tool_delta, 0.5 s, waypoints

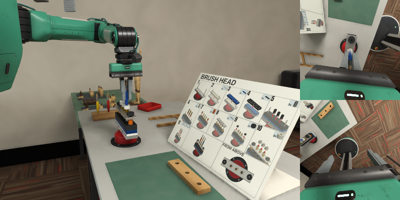R -162 -72 445, 0 100 0, -4 0 -100, 110. L -87 191 846, 0 100 -1, -94 0 -35, 12. Base. Camera 381, 0 24 97, 100 1 0

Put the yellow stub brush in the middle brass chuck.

R500500500 L500500501500500500515 B500500500
